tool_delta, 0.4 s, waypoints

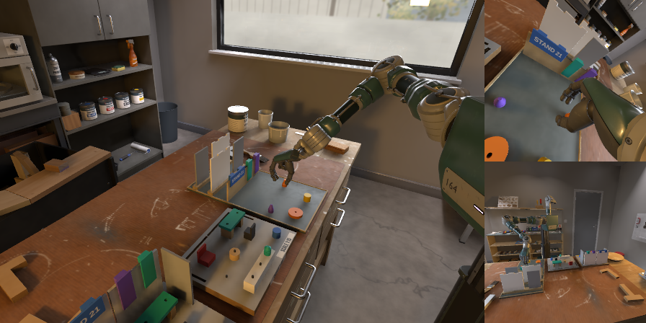R 160 582 919, 0 100 0, -77 0 63, 32, tips 15 23 125, 24 70 126, 7 70 125, -10 40 66, -22 39 60. Base. Camera 656, 1 49 87, 100 -2 0

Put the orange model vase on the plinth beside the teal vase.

R448512508500500500499t500500499i500500499m500500500r500500499l500500500 B500500500
